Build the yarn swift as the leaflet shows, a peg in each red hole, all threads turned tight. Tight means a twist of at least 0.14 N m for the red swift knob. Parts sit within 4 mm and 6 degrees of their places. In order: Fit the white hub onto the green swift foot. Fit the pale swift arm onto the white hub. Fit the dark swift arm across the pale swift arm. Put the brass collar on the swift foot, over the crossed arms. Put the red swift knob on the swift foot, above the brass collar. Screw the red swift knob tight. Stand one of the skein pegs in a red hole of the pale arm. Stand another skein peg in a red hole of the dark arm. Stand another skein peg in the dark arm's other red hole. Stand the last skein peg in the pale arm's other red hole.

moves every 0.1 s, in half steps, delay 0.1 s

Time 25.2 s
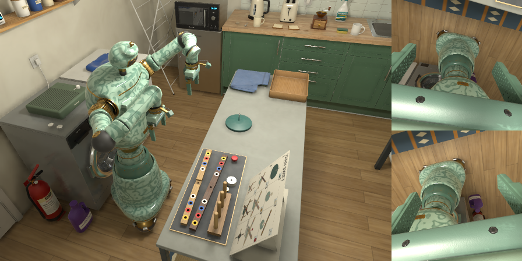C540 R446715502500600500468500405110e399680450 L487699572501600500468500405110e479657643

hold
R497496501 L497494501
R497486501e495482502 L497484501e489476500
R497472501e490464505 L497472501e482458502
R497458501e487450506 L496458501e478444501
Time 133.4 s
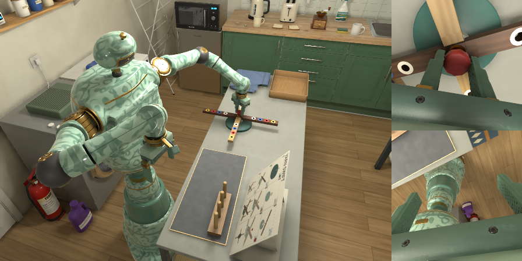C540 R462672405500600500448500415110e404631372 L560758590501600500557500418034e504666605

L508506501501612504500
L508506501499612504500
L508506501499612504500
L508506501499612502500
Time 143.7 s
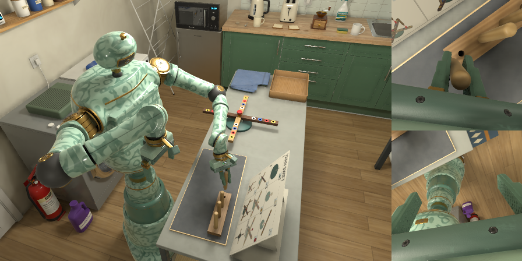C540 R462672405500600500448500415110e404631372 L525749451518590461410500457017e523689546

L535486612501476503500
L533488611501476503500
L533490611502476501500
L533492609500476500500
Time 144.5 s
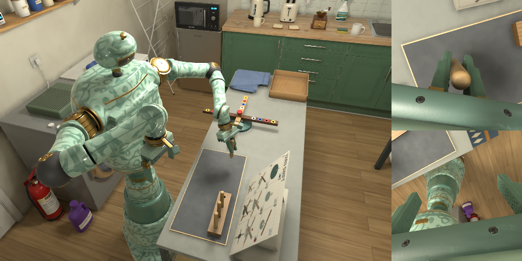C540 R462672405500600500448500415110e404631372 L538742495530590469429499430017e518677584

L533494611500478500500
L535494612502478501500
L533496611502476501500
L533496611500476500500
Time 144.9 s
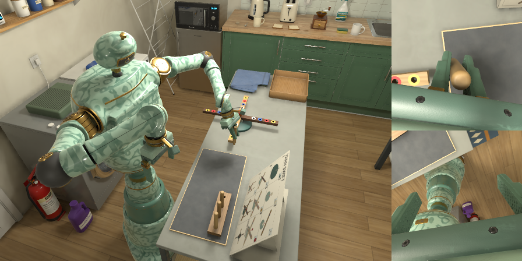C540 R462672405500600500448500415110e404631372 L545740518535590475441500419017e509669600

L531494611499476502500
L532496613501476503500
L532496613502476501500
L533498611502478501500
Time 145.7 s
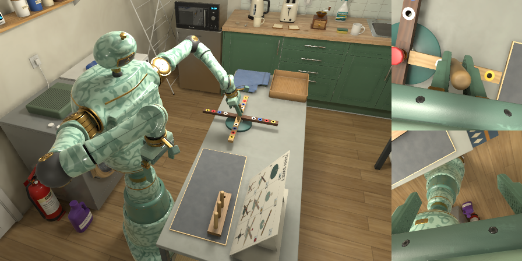C540 R462672405500600500448500415110e404631372 L557737564541590488472500404017e492653615

L531502615502476501500e464478517
L531502615502478501500
L532502613500478500500
L531508615499476502500
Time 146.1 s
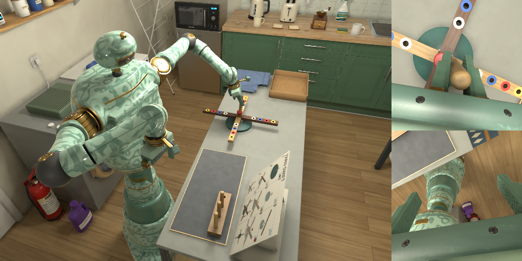C540 R462672405500600500448500415110e404630372 L563736587542590495488500401017e487651617

L532510613502476501500
L532516613502476501500
L530524606500478500500
L526532588500482500500
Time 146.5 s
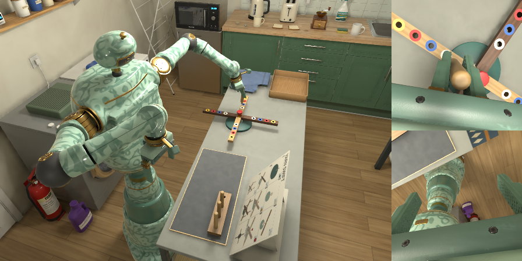C540 R462672405500600500448500415110e404630372 L569738609542591502505500400017e488652617

L521536567502486501500
L515536541502490501500
L509530522502494501500
L507520511
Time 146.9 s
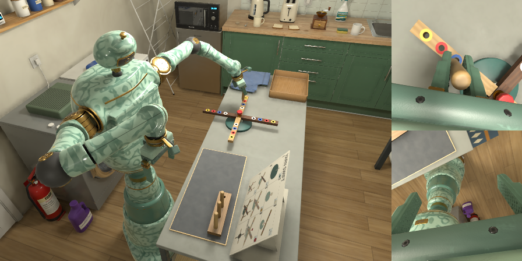C540 R462672405500600500448500415110e404630372 L573743623542591507516500401017e493656614

L505510510500498500500
hold
hold
L511508512499500502509
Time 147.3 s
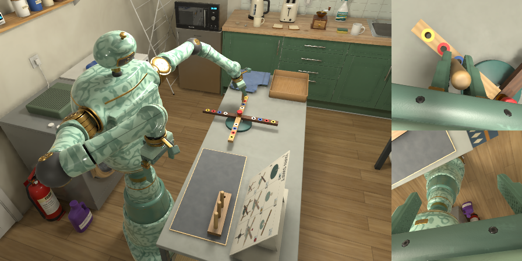C540 R462672405500600500448500415110e404630372 L573745623542590508517500402017e494657614

L516510521
L520512528497500501500
L523512531497500501509
L522514533
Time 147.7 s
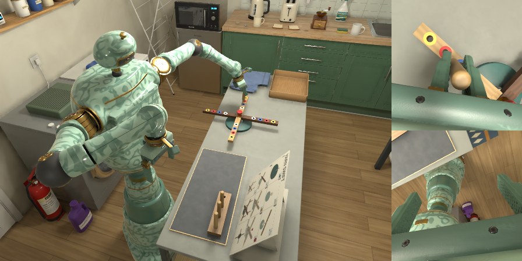C540 R462672405500600500448500415110e404630372 L574745625542591507517500401018e495658613

L520516528
L515516522
L511516517
L508516513
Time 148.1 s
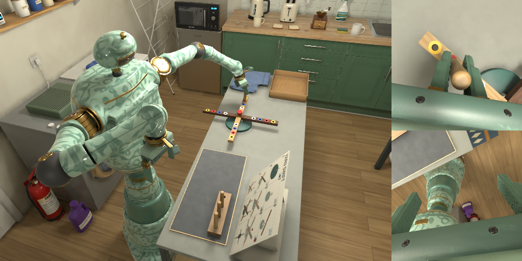C540 R462672405500600500448500415110e404630372 L577747629542591506517499402018e498661610

L509514512
L509512512
hold
hold
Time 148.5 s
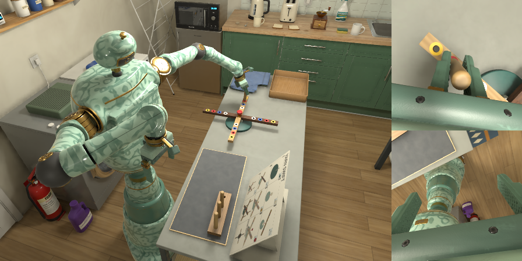C540 R462672405500600500448500415110e404630372 L577748630542591507517499402018e499662610

hold
L507512511
hold
L507514511
hold
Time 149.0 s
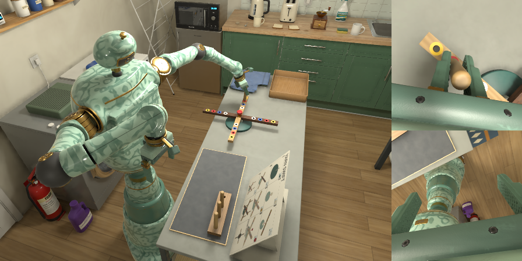C540 R462672405500600500448500415110e404630372 L577748630542591507517499402018e499663609

L507512509
L509512510
L509514512
hold
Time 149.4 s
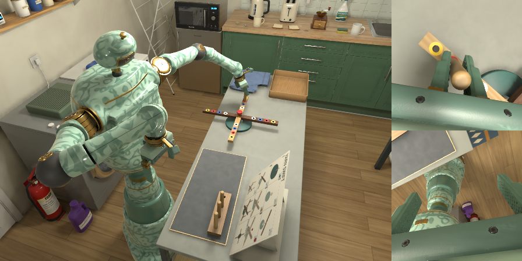C540 R462672405500600500448500415110e404630372 L577749630542591506517499402018e500663609

L507512511
L507512509
L507514509
hold
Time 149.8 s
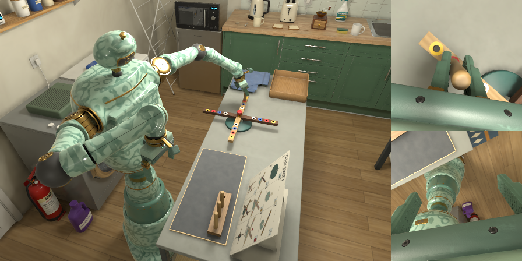C540 R462672405500600500448500415110e404630372 L577749630542591507517499402018e500663609

hold
hold
L509512512
L509516512
L509518512
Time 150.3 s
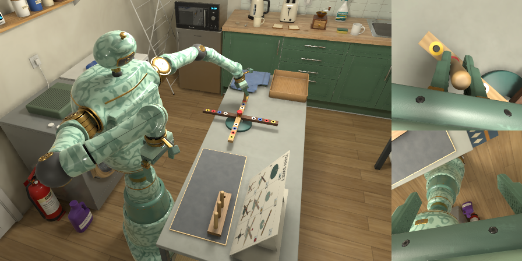C540 R462672405500600500448500415110e404630372 L577750630542591507518499402018e500664609

L509518512
L509518512
L507516511
hold
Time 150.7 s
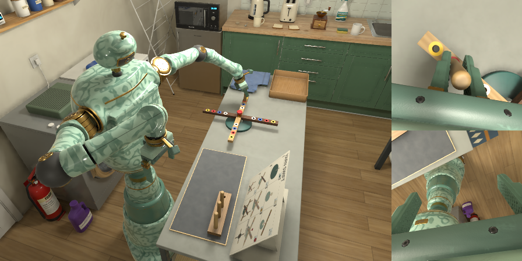C540 R462672405500600500448500415110e404630372 L577752630542591506518499402018e501665608

hold
L509510512
hold
L509510512499500502510
L509510512499500502504
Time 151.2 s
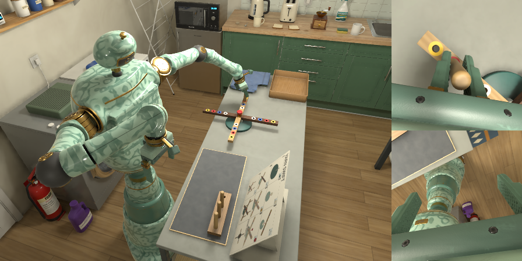C540 R462672405500600500448500415110e404630372 L577752630542591507517499402018e501665608

hold
hold
hold
hold
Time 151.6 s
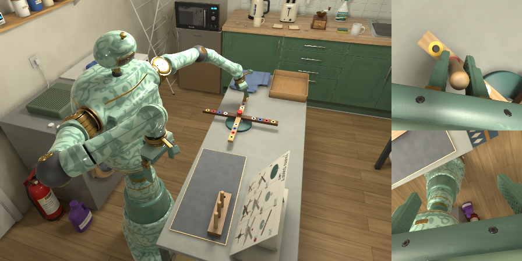C540 R462672405500600500448500415110e404630372 L577752630541591506517499402022e501665608

hold
hold
L509510512500500500518
hold
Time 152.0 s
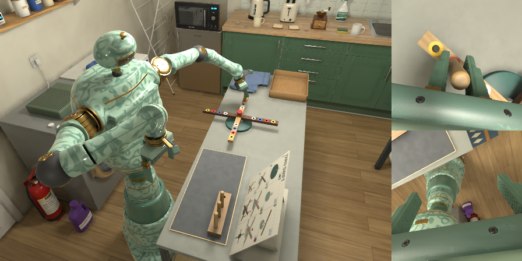C540 R462672405500600500448500415110e404630372 L577752630541591506517499402022e501665608

hold
hold
hold
L503506510
L497498508
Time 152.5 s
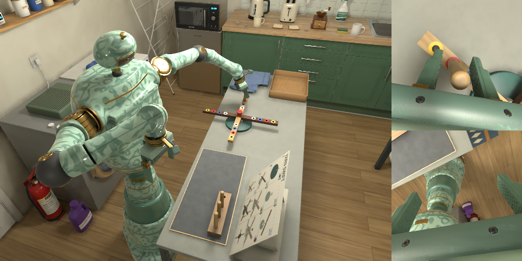C540 R462672405500600500448500415110e404630372 L577752630542591506517499402040e501665608

L487482508
L473466503
L461454490499504502500
L456450469497508501500e414422546
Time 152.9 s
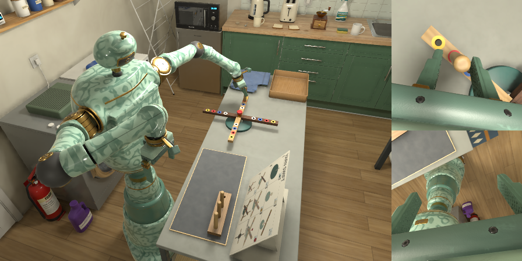C540 R462672405500600500448500415110e404630372 L573747630542591507517499402040e496659612

L457458440497514501500e419430537
L464474411500522500500e434442525
L470488394500524500500
L474496389499526502500
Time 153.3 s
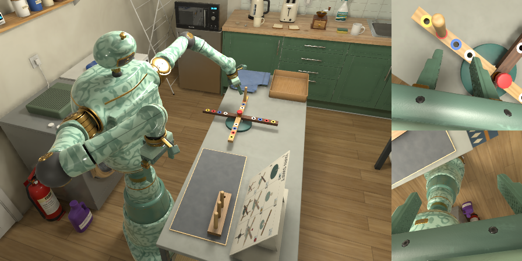C540 R462672405500600500448500415110e404631372 L563737617542590502508499400040e484649618

L474498387497526501500
L476500388497526501500
L475500385499526502500
L476500388499526502500e490500505
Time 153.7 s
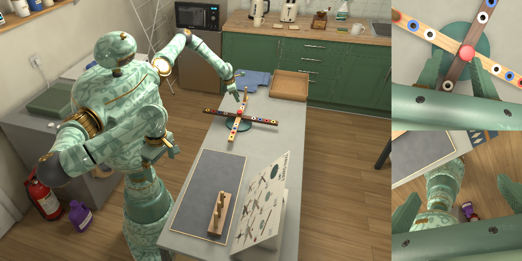C540 R462672405500600500448500415110e404631372 L556735593543590494490499401040e482645619

L476500388500524500500
L477502386500524500500
L476504388499526502500
L479502386499526502500
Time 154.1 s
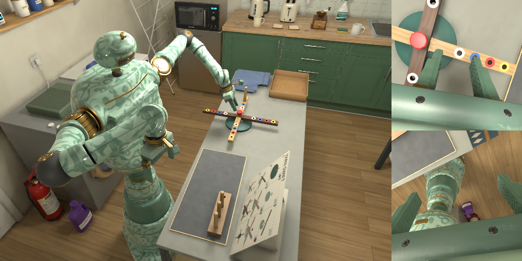C540 R462672405500600500448500415110e404630372 L550734569541590488473500404040e485648618

L479502386499524502500
L479502386498524499500
L477502386498526499500
L476504388499526502500
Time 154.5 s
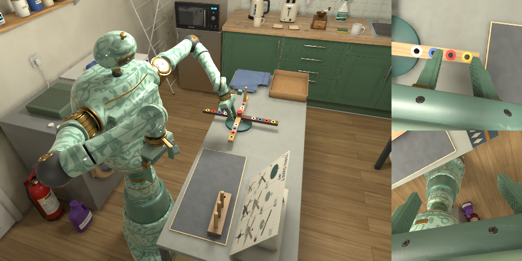C540 R462672405500600500448500415110e404630372 L544734545538590480456499410040e493654614

L476504383499526502500
L477504386500524500500
L477504386500524500500
L476504388500524500500e564554421
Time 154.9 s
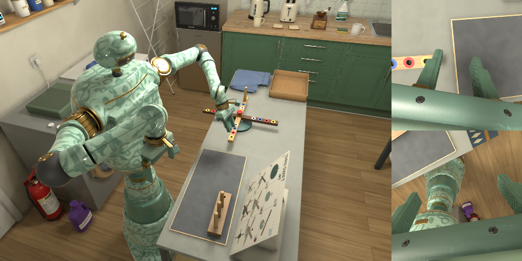C540 R462672405500600500448500415110e404630372 L537734522534590474440500420040e504664605

L475504385499526502500e564550410
L474504387499526502500e558546402
L474506387500524500500
L474506387500524500500
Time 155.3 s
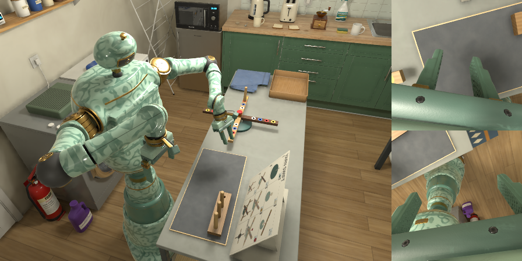C540 R462672405500600500448500415110e404631372 L531733498529590468427500432040e516674589

L475508385500526500500
L477508386500526500500
L475508385499526502500
L474508387499524502500
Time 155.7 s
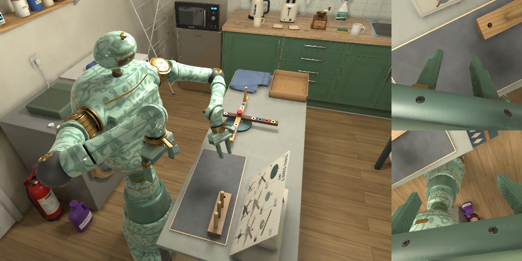C540 R462672405500600500448500415110e404631372 L525734477524590465417500444040e523682568

L474510389500524500500
L475514391498524499500
L479516403498522499500
L485518423500518500500
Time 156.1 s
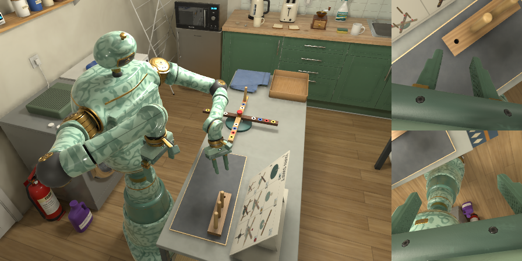C540 R462672405500600500448500415110e404631372 L518735451517590461408500461040e524686546

L492520446500512500500
L496522469497508501500
L500518487
L503510499500502500500
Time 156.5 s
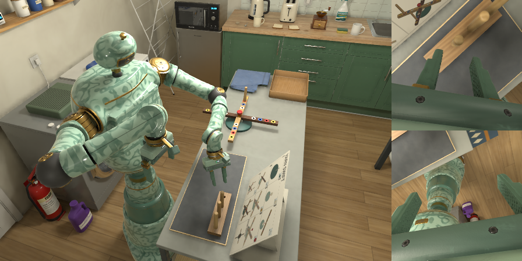C540 R462672405500600500448500415110e404631372 L515738438513590459404500471040e522689535

hold
hold
L504506499
L507512498
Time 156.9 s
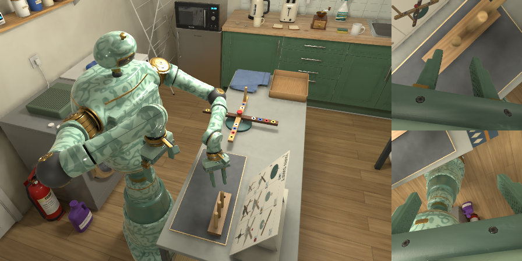C540 R462672405500600500448500415110e404631372 L515739438513590459404501471040e522689534

L508522494
L510538489
L513554481499500502500
L515568476
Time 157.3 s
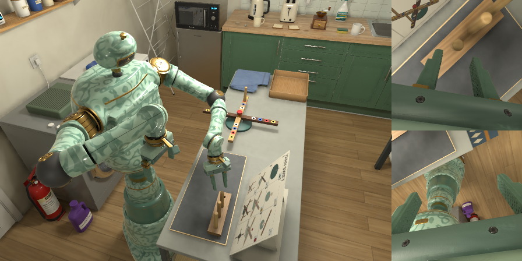C540 R462672405500600500448500415110e404631372 L516744436513590459404500471040e521691533

L514572473500498500500
L511566476
L509554480500500500500
L509538486
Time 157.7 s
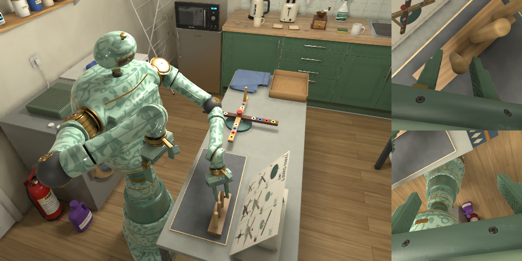C540 R462672405500600500448500415110e404631372 L518757431513591459404500470040e516696527

L508524490
L506512496
hold
hold
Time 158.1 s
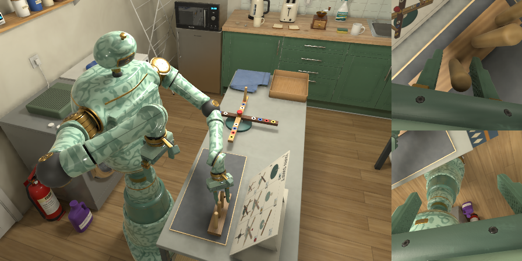C540 R462672405500600500448500415110e404631372 L519761429512591459404500471040e514698524

L502504501500500500460
hold
hold
hold
hold
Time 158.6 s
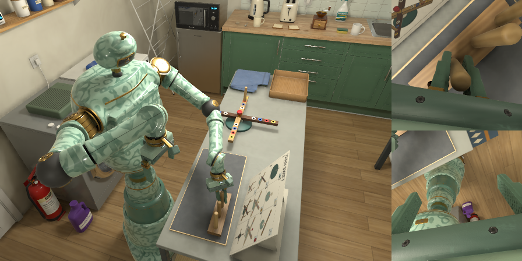C540 R462672405500600500448500415110e404631372 L518761429513590459404500471017e514698524

hold
L504500499e501492485
L504492499
L504482499
L505472504
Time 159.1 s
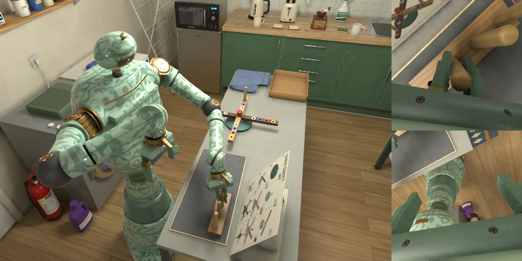C540 R462672405500600500448500415110e404631372 L518760429513590459404500471017e514697524

L506462525499496502500
L507458551499490502500
L507470581502484501500
L508488603502478501500
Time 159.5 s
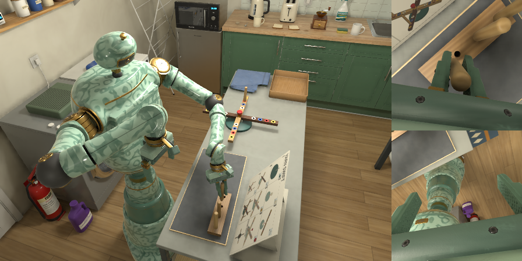C540 R462672405500600500448500415110e404631372 L519751436514590459406500466017e518694530

L509500613502474501500
L510502616500474500500
L510504616500474500500
L507506617501474503500
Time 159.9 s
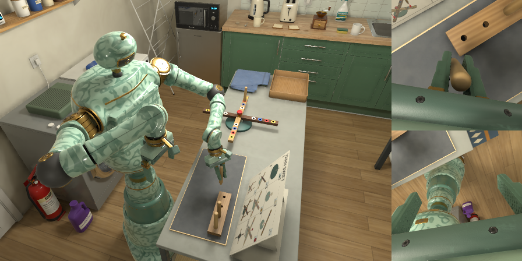C540 R462672405500600500448500415110e404631372 L520750458521590463413500451017e521693550

L507508619501474503500
L507506619502474501500
L507506617502472501500
L507506619502472501500
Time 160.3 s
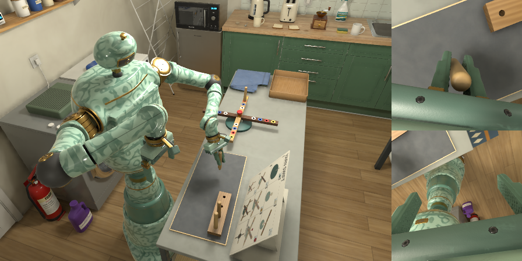C540 R462672405500600500448500415110e404631372 L521750482527590467424500435017e518690571

L507506619500474500500e473464582
L505504616500474500500
L505502618502474501500
L503502618502474501500
